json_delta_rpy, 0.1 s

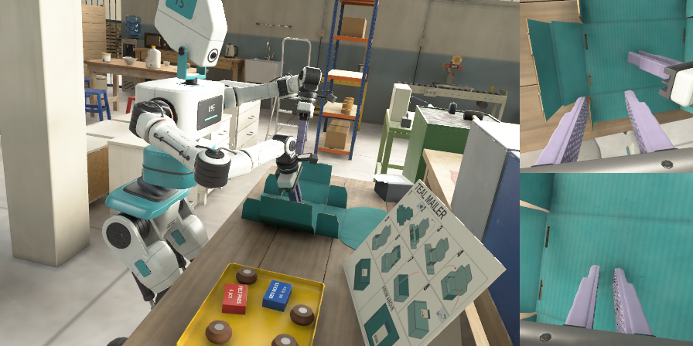R 484 -3 21, 21 37 -90, 2 -93 -38, 19. L 444 107 187, 1 -20 -98, 10 -98 20, 50. Base. Camera 717 -1333 579, -26 91 -32, 95 30 9

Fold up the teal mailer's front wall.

{"right": {"grip": 0.16}, "left": {"position": {"x": -4.8, "y": 1.2, "z": -4.3}, "rotation": {"roll": 0.8, "pitch": 0.6, "yaw": 6.9}, "grip": 0.70}}
